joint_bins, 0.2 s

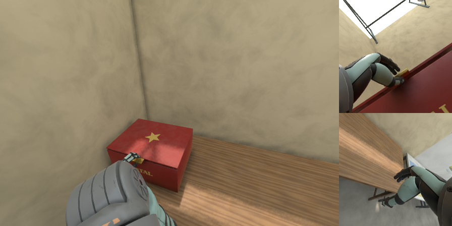R joints 25 64 -25 132 73 -90 69, 407 -239 1023, 0 0 -100, 97 25 0, 62, tips 12 2 105, 18 76 105, 4 76 105. L joints 23 -1 132 104 141 -124 -38, 134 556 990, 89 38 -26, -20 -17 -96, 17, tips 13 -24 105, 18 -54 105, 3 -54 105. Torso joints 339. Base. Head 60 29. Camera 58 79 1495, 42 76 -50, 87 -50 -4

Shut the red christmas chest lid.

128 128 128 128 128 128 128 195 128 128 128 128 128 128 128 128 128 128 128 128 126 128 128 127 48 128 128 128 128 128 128 128 128 128 128 128 128 128 128 128
